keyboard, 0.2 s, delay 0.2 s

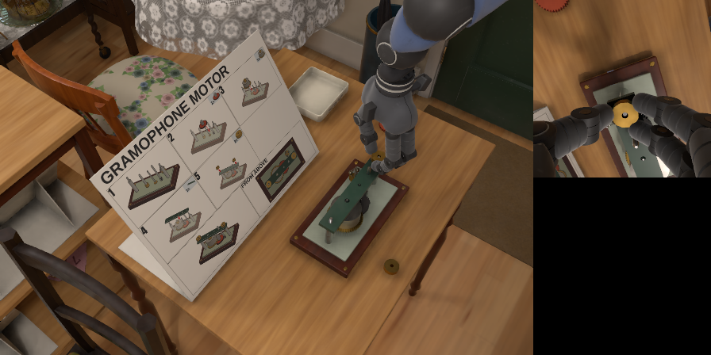R 180 765 601, 0 100 1, 50 1 -87, 16, tips 0 -20 176, 15 20 178, -15 18 178. Base. Camera 882, -3 81 58, 100 4 0

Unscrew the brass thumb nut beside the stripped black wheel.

> s1 q19 x16 thumb 0 2 0 index 0 -1 0 middle 0 -1 0
